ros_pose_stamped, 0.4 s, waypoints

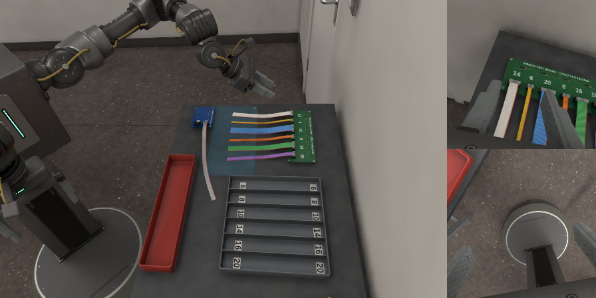R 457 16 226, 0 0 -100, 0 -100 0, 110. L 457 691 124, 58 53 -62, 68 -73 1, 45. Camera 992 66 774, -53 41 -74, 69 71 -10
right_pose: {position: {x: 0.4565, y: 0.0163, z: 0.2258}, orientation: {x: 1.000, y: 0.001, z: 0.000, w: 0.000}}
right_gripper: {position: 0.1100}
left_pose: {position: {x: 0.4568, y: 0.6911, z: 0.1238}, orientation: {x: -0.835, y: -0.332, z: -0.410, w: 0.156}}
left_gripper: {position: 0.0454}

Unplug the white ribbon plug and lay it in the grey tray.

right_pose: {position: {x: 0.4563, y: 0.0161, z: 0.2256}, orientation: {x: 1.000, y: 0.001, z: 0.000, w: 0.000}}
left_pose: {position: {x: 0.4570, y: 0.7088, z: 0.1107}, orientation: {x: -0.835, y: -0.337, z: -0.406, w: 0.152}}
